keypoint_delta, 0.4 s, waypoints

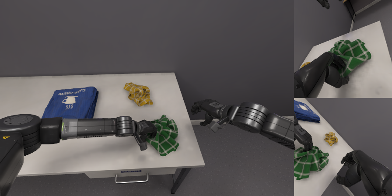R 227 483 363, -8 98 19, -38 -21 90, 42, tips 15 18 124, 21 75 125, 4 76 126, -13 76 122, -28 78 110. L 7 639 349, 3 100 2, -79 4 -61, 33, tips 15 -23 124, 21 -71 126, 4 -71 126, -13 -72 122, -27 -74 109. Base. Head -3 45. Camera 1486, 0 70 71, 100 0 0

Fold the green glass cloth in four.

R500500500501501496498499504t500500500i500501500m500500501r500499500l500500500 L500514501503500503496501497t500500500i500501500m500501500r500501500l500501500
